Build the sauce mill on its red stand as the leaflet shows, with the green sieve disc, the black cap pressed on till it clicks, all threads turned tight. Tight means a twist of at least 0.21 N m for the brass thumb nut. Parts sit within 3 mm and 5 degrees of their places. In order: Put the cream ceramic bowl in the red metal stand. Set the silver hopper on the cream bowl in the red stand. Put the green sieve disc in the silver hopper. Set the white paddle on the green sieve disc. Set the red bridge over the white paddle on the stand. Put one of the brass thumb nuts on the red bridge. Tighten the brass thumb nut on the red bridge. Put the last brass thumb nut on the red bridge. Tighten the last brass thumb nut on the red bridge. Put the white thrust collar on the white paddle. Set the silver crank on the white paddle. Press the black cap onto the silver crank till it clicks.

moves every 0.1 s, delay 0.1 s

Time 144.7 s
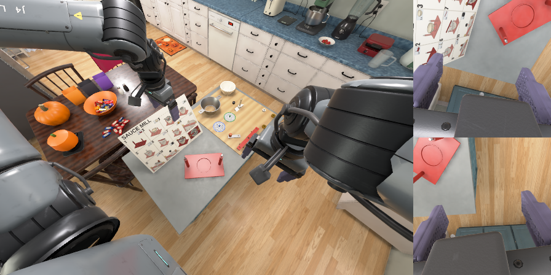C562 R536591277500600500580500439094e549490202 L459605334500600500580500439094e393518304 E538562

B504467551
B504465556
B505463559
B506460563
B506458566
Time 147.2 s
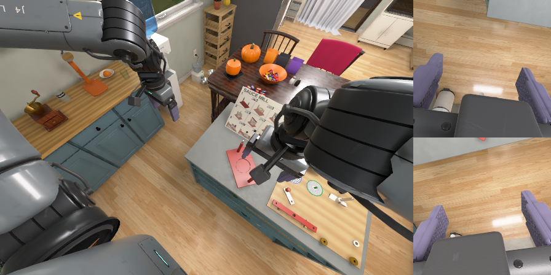C562 R536591277500600500580500439094e549490202 L459605334500600500580500439094e393518304 E538562

B506458567
B506460564
B505462561
B504464557
B504466553
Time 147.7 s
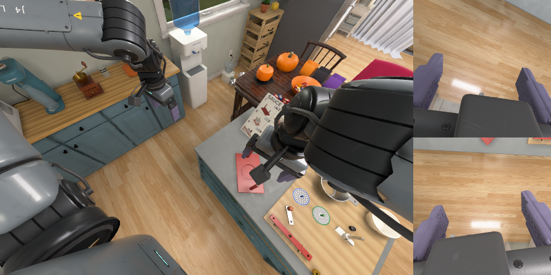C562 R536591277500600500580500439094e549490202 L459605334500600500580500439094e393518304 E538562

B504469548
B503472544
B503475540
B502478535
B502481530
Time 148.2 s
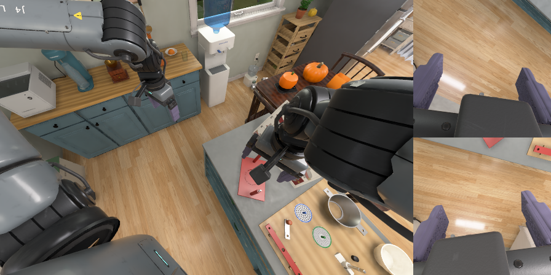C562 R536591277500600500580500439094e549490202 L459605334500600500580500439094e393518304 E538562

B502484525
B501488520
B501491515
B500494510
hold
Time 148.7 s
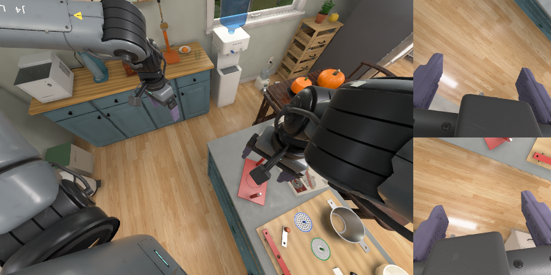C562 R536591277500600500580500439094e549490202 L459605334500600500580500439094e393518304 E538562

hold
hold
hold
hold
E492500
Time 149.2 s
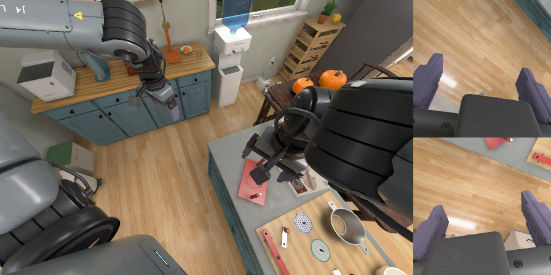C562 R536591277500600500580500439094e549490202 L459605334500600500580500439094e393518304 E538562

E473500
E445501
E416501
E389502
E366502
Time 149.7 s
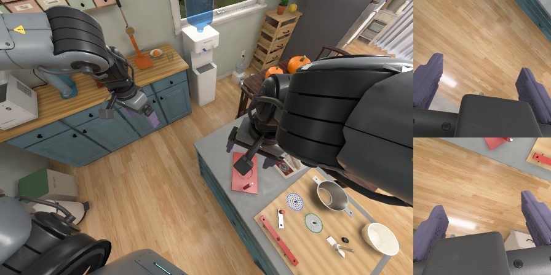C562 R524591285500600500592500462094e556490216 L435605321500600500592500462094e378518275 E523562

E349502
E340502
E337502
E341502
E353502
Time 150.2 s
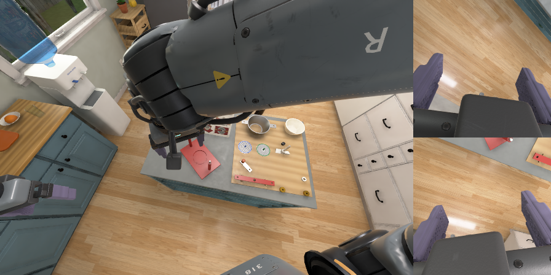C563 R476591287500600500590500544094e549490264 L391605244500600500590500544094e387518171 E475562

E372502
E397502
E426501
E457501
hold
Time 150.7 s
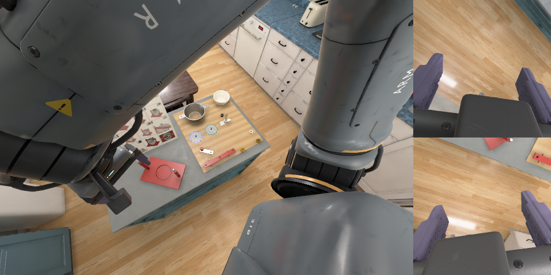C564 R449591264500600500548500587094e522490288 L404605180500600500549500587094e444518118 E439563

hold
hold
hold
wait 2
R502503505500503500460e499502509
R505507512500506500460e498505520
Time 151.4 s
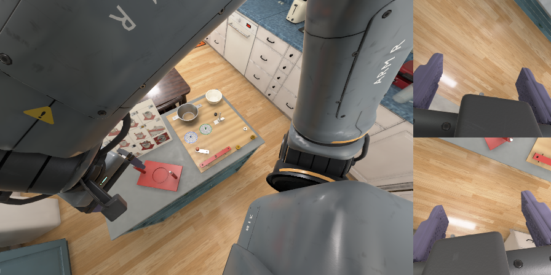C564 R448591262500600500545500590094e520490289 L407605176500600500545500589094e449518116 E437563

R508511518499508500460e498509530
R509514524499511501500e498513538
R513519533499516501500e501516543
R516522539499519501460e504520546
R517524542500520500469e507524549
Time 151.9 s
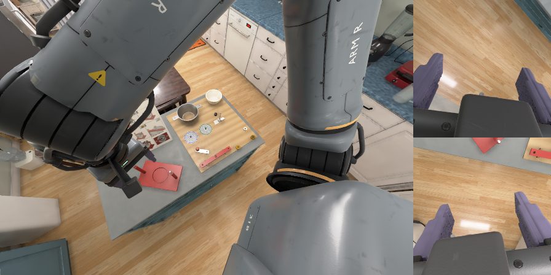C564 R453598274499600498561502579071e519496307 L407605176500600500545500589094e449518116 E437563

R517525543500521501500e510527547
R517526543500521501500e513531548
R517525543499521501500e515538548
R516525544499521501500e519541546
R517525544500521501500e522541539
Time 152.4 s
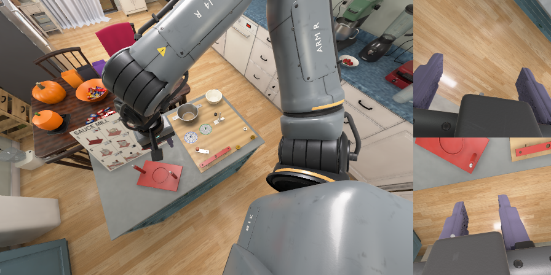C564 R462612298496600497587505548040e525513334 L407605176500600500545500589094e449518116 E437563

R517525543501521501500e525537532
R517525544500521501500
R517525544500521501500e528531521
R517525544501521501500e528533519
R517525544501521502500e529529514
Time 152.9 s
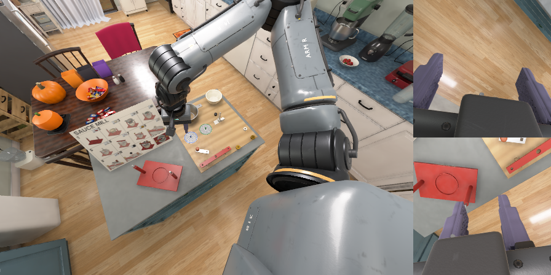C564 R471626323493600499599507509040e540533352 L407605176500600500545500589094e449518116 E437563

R516525544501521502500
R516525543501521501500e526526509
R517525544501521501500e525528507
R517525544501521502500e525529505
R517524544501521502500e522527503
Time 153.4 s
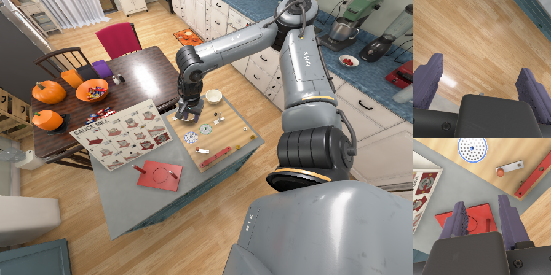C564 R481640347491600503595509469040e555549358 L407605176500600500545500589094e449518116 E437563

R517525544501521501500e520524502
R517525545501520501500
R517525545501520501500
R517524544502521502500e510516500
R517525544502521501500
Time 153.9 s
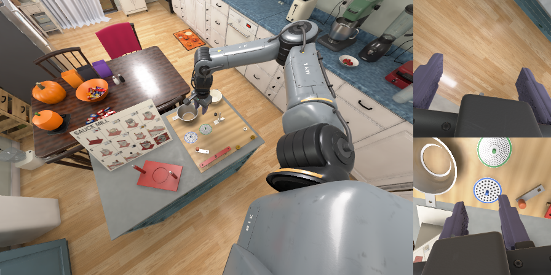C564 R490654372491599507575511435040e565561359 L407605176500600500545500589094e448518116 E437563

R517525544502521501500
R516524544502521501500
R518525544502521501500
R517525544502521501500
R516524544502521501500
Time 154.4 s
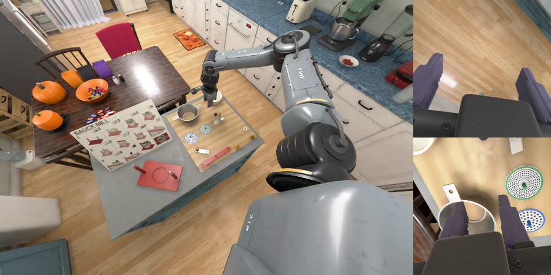C564 R500669397494599513542515411040e564567359 L407605176500600500545500589094e448518116 E437563

R516524543502520501500
R515523540501519501500
R510523530501514501500
R505523520501508500500
R502520511501504500500
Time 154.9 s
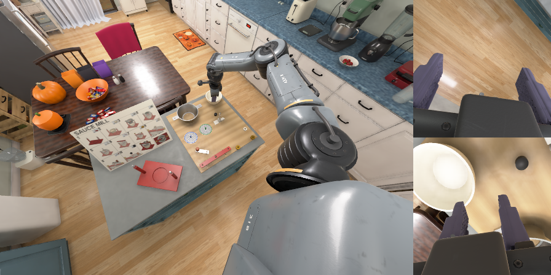C564 R509682419499599517508517402040e552574360 L407605176500600500545500589094e448518116 E437563

R499513504
R499506501
hold
hold
hold
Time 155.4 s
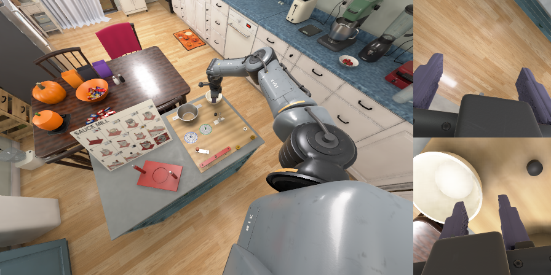C564 R510688422499598517504517402040e547579359 L407605176500600500545500589094e448518116 E437563

R501504501
R503508502
R504515503
R504520505
R503521505
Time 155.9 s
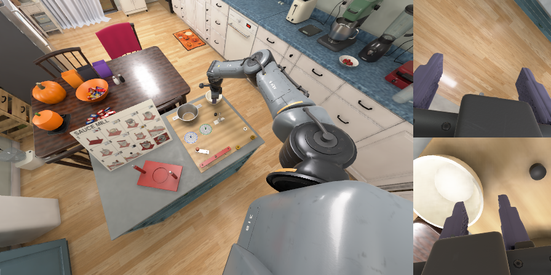C564 R511692423499598517504517402040e545581358 L407605176500600500545500589094e448518116 E437563

R501520504
R500516503
R500511502
hold
hold
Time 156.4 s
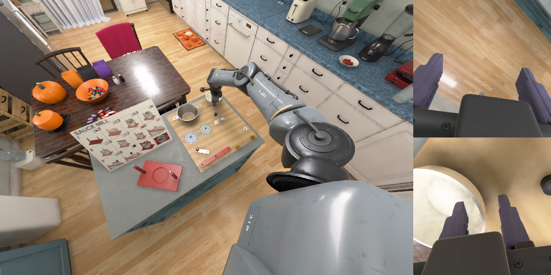C564 R511702425499599517504517402040e538590355 L407605176500600500545500589094e448518116 E437563

R500500500
R500500500500500500460
hold
hold
hold
hold
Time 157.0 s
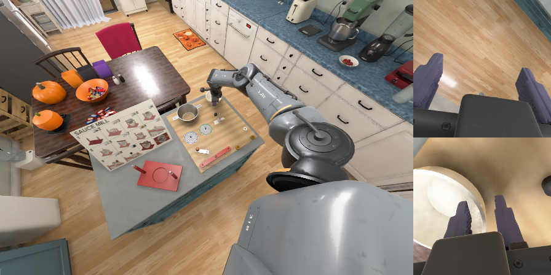C564 R511702425499598517504517402025e538591355 L407605176500600500545500589094e448518116 E437563

hold
hold
hold
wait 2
R500495500
R500489500
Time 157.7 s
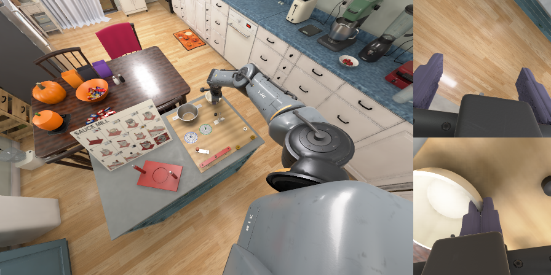C564 R511702425499599517504517402005e538591355 L407605176500600500545500589094e448518116 E437563

R500479502
R499469501
R498459498
R494454494
R483461483
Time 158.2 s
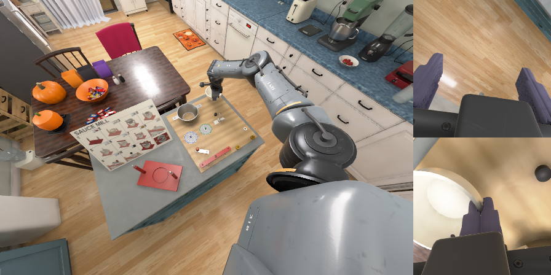C564 R511688425499598517504517402005e546580359 L407605176500600500545500589094e448518116 E437563

R472471472
R466483465500499500500
R464491463
R464495461
R465496460500499500500e487494500
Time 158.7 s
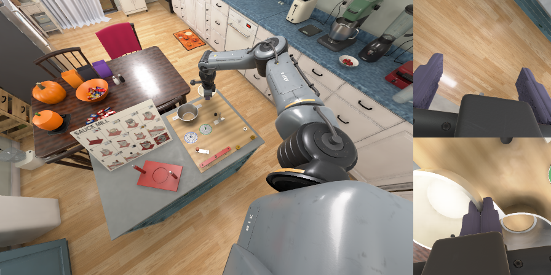C564 R497674409499598518505518402005e551571360 L407605176500600500545500589094e448518116 E437563

R467497459
R468497459
R468498458
R469499457500499500500
R471501456
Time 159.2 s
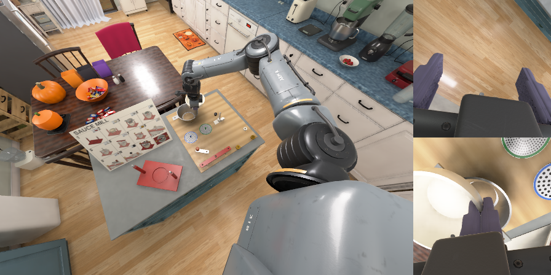C564 R478672386499598517506517402005e542569359 L407604176500600500545500589094e449518116 E437563

R472502456500499500500
R473502455
R474502455500499500500e470500492
R475503454
R475504454
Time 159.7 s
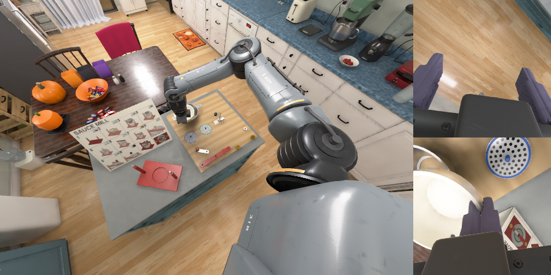C564 R463674361499598517507517402005e528570356 L407605176500600500545500589094e448518116 E437563

R477505454500499500500
R477505453
R478506452
R479507452
R480507453500499500500
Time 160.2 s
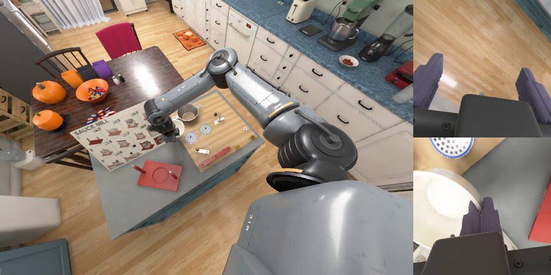C564 R450677335499599517508517402005e510574348 L407605176500600500545500589094e448518116 E437563

R480507453e468506476
R481508452e468507473
R482509451e469510470
R483509451501499500500
R483508452
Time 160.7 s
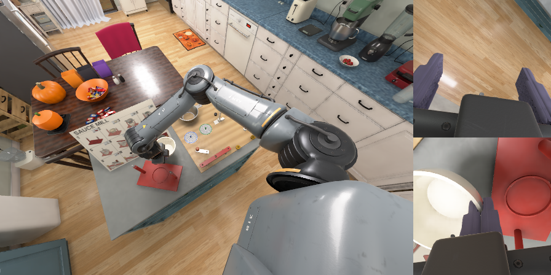C564 R440682308499599517509517402005e493579334 L407605176500600500545500589094e449518116 E437563

R483509452
R483509455500499501500
R486512463
R490514474
R496513486
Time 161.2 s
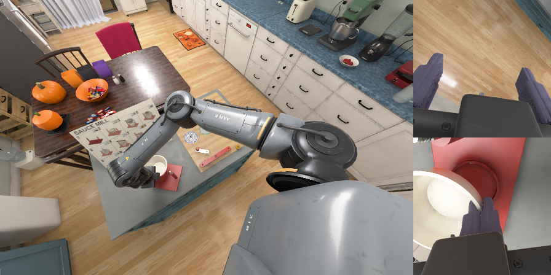C564 R431687283498599517511517402005e480585314 L407605176500600500545500589094e449518116 E437563

R499510496
R500506501
hold
hold
hold
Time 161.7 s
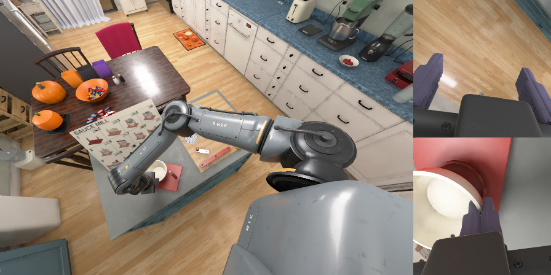C564 R430692279498599517511517402005e479589310 L407605176500600500545500589094e449518116 E437563

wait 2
R500503499500500499500
R500508499
R501513498
R501515499501500500500
R501513499
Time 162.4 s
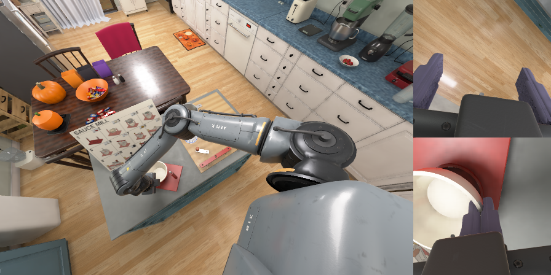C564 R430697278499599516511516402005e479591308 L407605176500600500545500589094e449518116 E437563

R500508500
hold
R500501500
hold
hold
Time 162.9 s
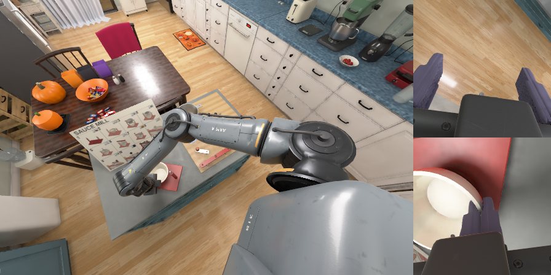C564 R430700278499598517511517402005e479593307 L407605176500600500545500589094e449518116 E437563

R500501500499500499517
hold
R500501500500500500500
hold
hold
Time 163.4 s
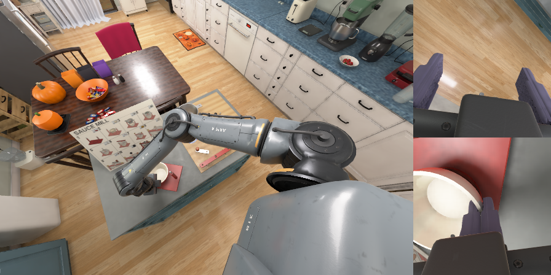C564 R430700278499599517511517402006e479593307 L407605176500600500545500589094e449518116 E437563

hold
hold
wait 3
R500495499
R500489498
R500481497
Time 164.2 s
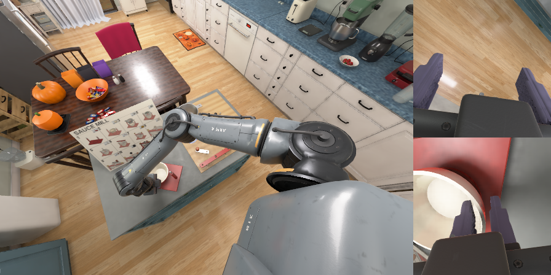C564 R430699278499599517511517402022e479593307 L407605176500600500545500589094e449518116 E437563

R502475499500501500518
R507476511498505500500
R513482525496510499500
R519490536494514499500
R522497541493516500500
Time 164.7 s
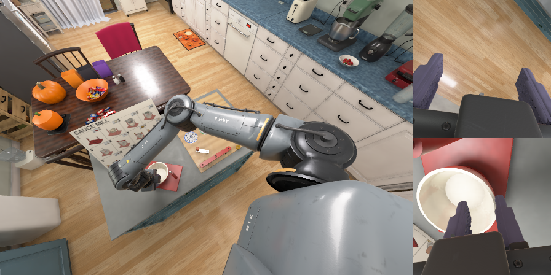C564 R433688283500599514503514401039e481587317 L407605176500600500545500589094e449518116 E437563

R524499544493517501500e535497544
R523499544493517501500
R522498544493517502500
R523498544494518502500
R523499544494518502500
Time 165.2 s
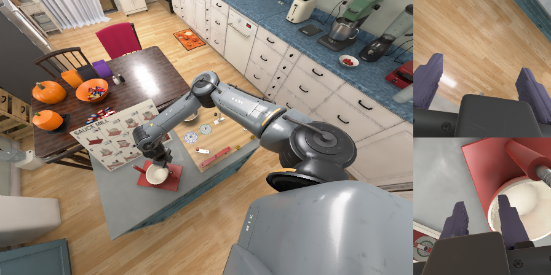C564 R445686307500600500471500404040e502586340 L407605176500600500545500589094e449518116 E437563

R521499544493517503500
R521498545494517503500
R522498544494517504500
R521498544495517504500
R521498545495517504500
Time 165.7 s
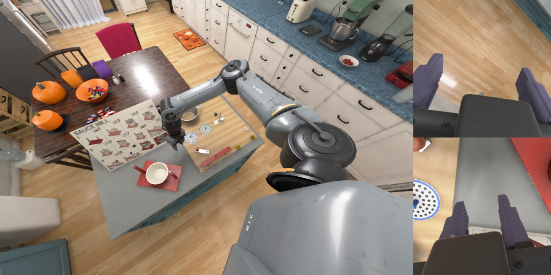C564 R458685331493599489441487420040e527584354 L407605176500600500545500589094e449518116 E437563

R520498545495517505500e540493509
R522498546496518506500e539493507
R521497546496518506500e537495504
R521498546496517506500e533495502
R520498546497517506500
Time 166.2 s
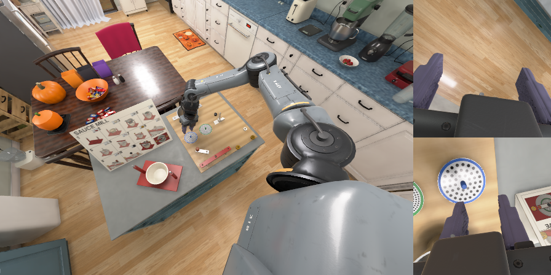C564 R469684357479597485420474446040e549582359 L407605176500600500545500589094e449518116 E437563

R520497546497517506500
R520497547498517507500
R521498547499518507500
R521498546499517506500
R518499543499516506500
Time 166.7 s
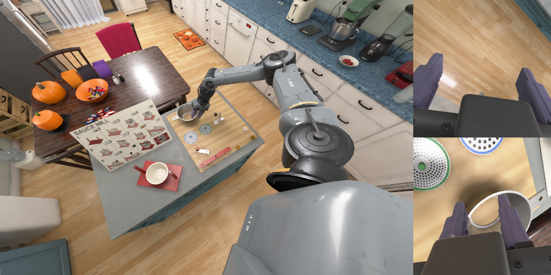C564 R481683383463592490411462476040e563580358 L407605176500600500545500589094e449518116 E437563

R510504533499512505500
R504511521500508503500
R498512510500504502500
R497510503
R497506500
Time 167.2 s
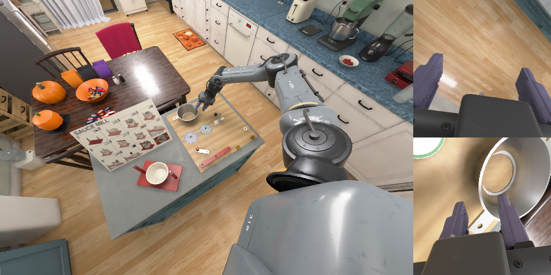C564 R485686399455589497411454495040e564582358 L407605176500600500545500589094e449518116 E437563

hold
hold
hold
R498504500
R496508500
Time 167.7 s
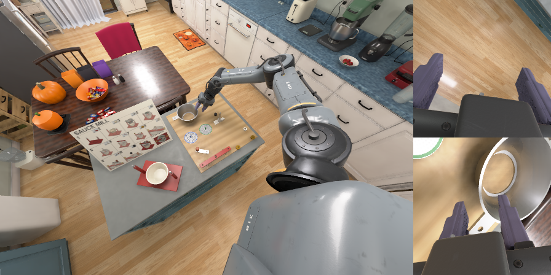C564 R485688399455589497411454495040e563583358 L407605176500600500545500589094e449518116 E437563

R494514500501500500500
R492518501
R491520500
R491519499
R493515499
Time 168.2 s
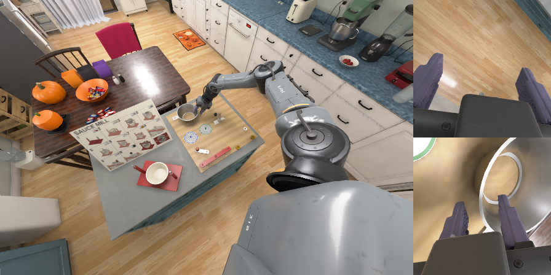C564 R480697399454589497411454494040e557588357 L407605176500600500545500589094e449518116 E437563

R495509500
R498504501
hold
hold
R500500500500500500460
hold
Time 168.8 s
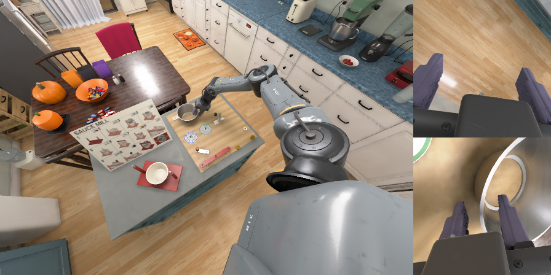C564 R479700399455589498411454494040e553592356 L407605176500600500545500589094e449518116 E437563

hold
hold
hold
hold
hold
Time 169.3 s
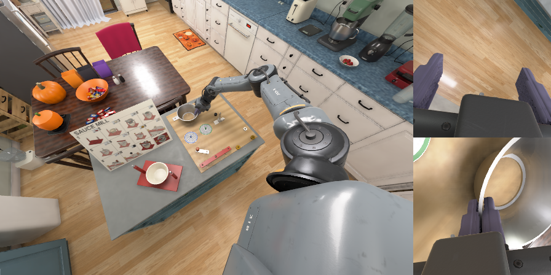C564 R479700399454589497411454495007e553592356 L407605176500600500545500589094e449518116 E437563

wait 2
R501495500
R501489499
R499478499
R498470494500501501500
R499469479500504501500e528477503
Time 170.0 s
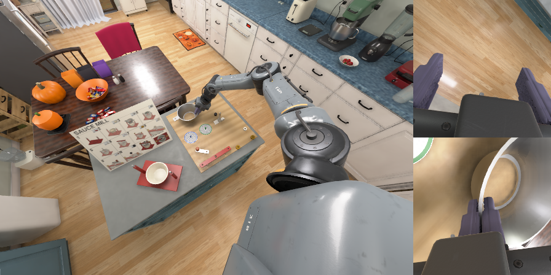C564 R479695398455589498411455494007e555589357 L407605176500600500545500589094e448518116 E437563

R499473462499507501500e530478502
R498478453499508501500
R496479452499508501500
R494480451499508501500
R492481451499508501500
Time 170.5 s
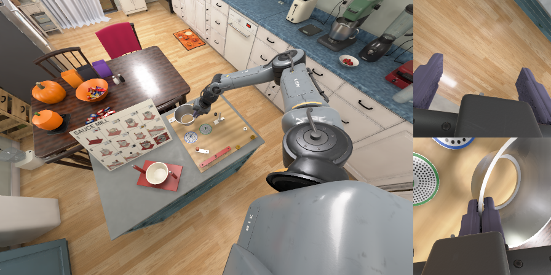C564 R478681379455589504411455506007e570578358 L407605176500600500545500589094e449518116 E437563

R491483450499508501500
R489484451500508501500
R487485451500508501500
R485485451499508500500
R484487452499508500500
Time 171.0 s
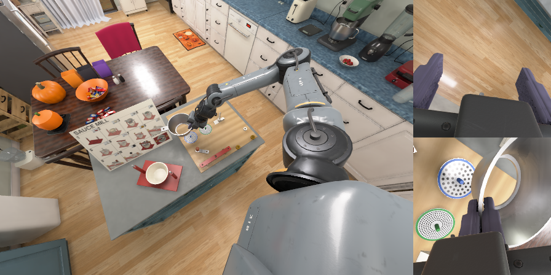C564 R473672351456589511414454521007e571578357 L407605176500600500545500589094e449518116 E437563

R482488452500508501500e464509503
R481489452500509501500
R478490452500509501500
R477492453500509500500
R476493453500509500500e428511487
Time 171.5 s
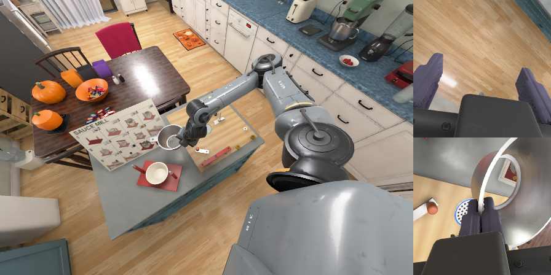C564 R464666324458589518419454536007e548584358 L407604176500600500545500589094e449518116 E437563

R474493453500509501500e422499480
R473495454500509500500e418485472
R472496455500509500500e420476463
R472497457500508500500e429472456
R475501461500508500500e442475456
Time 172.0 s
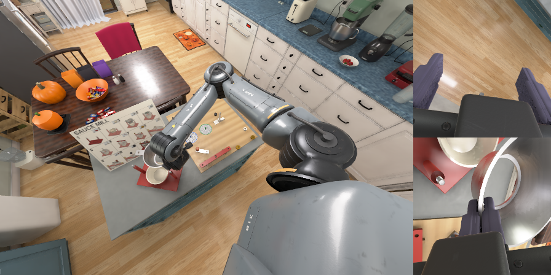C564 R450663298462589525427455551007e506581344 L407605176500600500545500589094e449518116 E437563

R479506467500507501500e456482457
R487515478501504501500e470488468
R493522489e481491477
R498519497500501501500e492500488
R499512500e498504496
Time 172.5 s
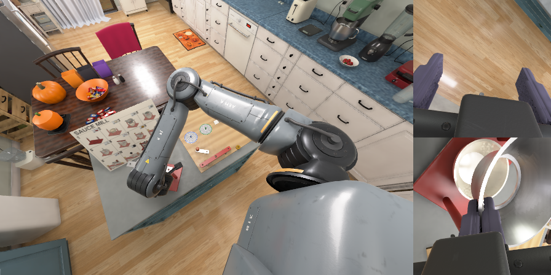C564 R440670283465589529432455557007e484572324 L407605176500600500545500589094e448518116 E437563

R500506500500500500500
hold
hold
R500499500501500501500
hold
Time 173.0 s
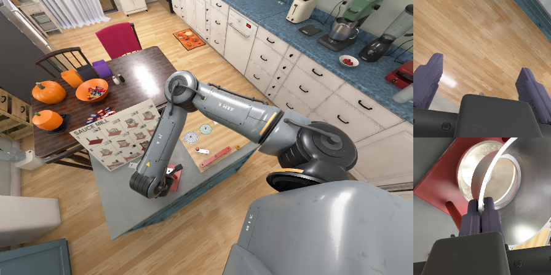C564 R440673283465589529432455558007e483573323 L407605176500600500545500589094e449518116 E437563

hold
R500500501501500502500
R499502502502500503500
R498504502503500503500
R498505501503500504500
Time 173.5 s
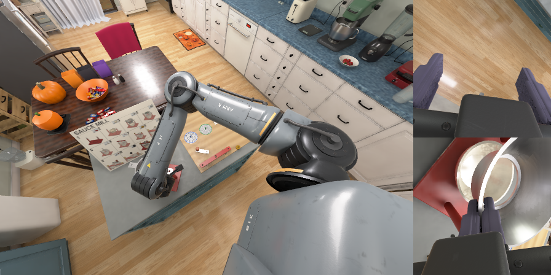C564 R440674283463588530433453558007e483574322 L407605176500600500545500589094e449518116 E437563

R499505501
R500505501
R500503501
hold
hold
